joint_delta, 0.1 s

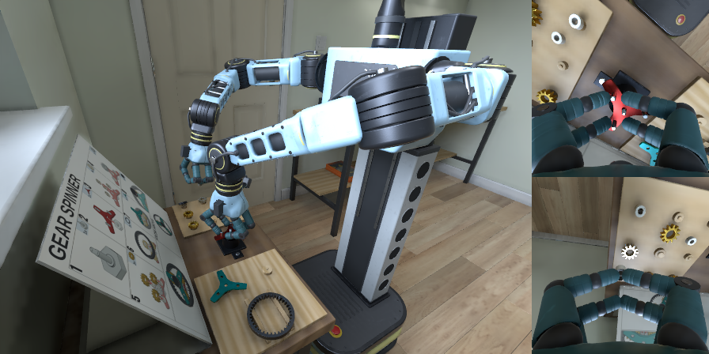R joints 85 53 -101 105 71 -65 -42, 512 -208 68, 26 5 -97, -16 99 0, 2, tips 19 -9 110, 19 10 110, -19 6 107, -19 -6 107. L joints 92 12 -117 80 97 -61 11, 484 9 31, 2 -6 -100, -57 82 -6, 11, tips 19 8 110, 19 -19 111, -19 -19 110, -19 10 110. Torso joints 604. Base. Camera 651 480 449, -44 -77 -46, -88 48 3

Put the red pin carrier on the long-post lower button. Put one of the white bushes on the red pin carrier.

R500500500500500500500498t500505497i500492493m500496497r500504497 L494499497496496505499489t500495496i500509495m500509495r500493495 B500500500
